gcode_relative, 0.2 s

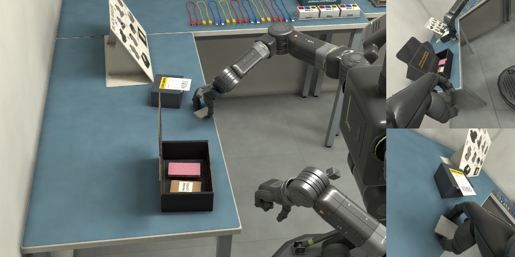R 513 -355 15, 0 0 -100, 55 -83 0, 51, tips 15 14 124, 24 79 125, 6 82 125, -10 40 66, -21 39 60. L 369 272 167, 0 0 -100, -50 87 0, 30, tips 15 -24 124, 24 -69 125, 7 -69 125, -10 -40 66, -22 -39 59. Base. Camera 630 1132 1175, -4 -77 -64, -100 4 1

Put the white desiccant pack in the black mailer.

T1 G91 G1 X0.0 Y0.0 Z0.0 A0.0 B0.0 C0.0 S32.9
T1 M100 (thumb) 0.0 2.9 0.1
T1 M100 (index) 0.0 -1.8 -0.1
T1 M100 (middle) 0.0 -1.0 0.0
